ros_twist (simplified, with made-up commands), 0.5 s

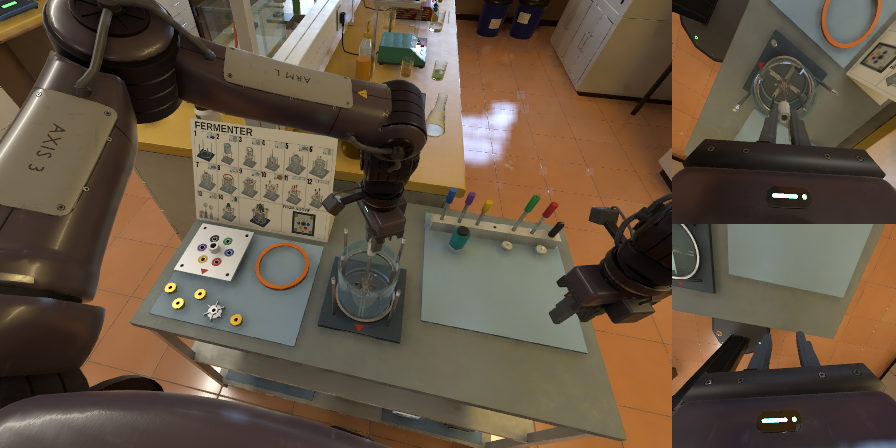R 431 -280 271, 0 0 -100, 36 -93 0, 34. L 495 56 251, 0 0 -100, 82 58 0, 16. Base. Camera 130 21 751, 60 19 -78, 29 -96 0

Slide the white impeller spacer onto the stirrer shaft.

right_twist: {linear: {x: 0.000, y: 0.000, z: 0.000}, angular: {x: 0.00, y: 0.00, z: 0.00}}
right_gripper: {position: 0.034}
left_twist: {linear: {x: -0.001, y: 0.000, z: -0.011}, angular: {x: 0.00, y: 0.00, z: 0.00}}
left_gripper: {position: 0.000}
cmd_vel: {linear: {x: 0.000, y: 0.000}, angular: {z: 0.000}}
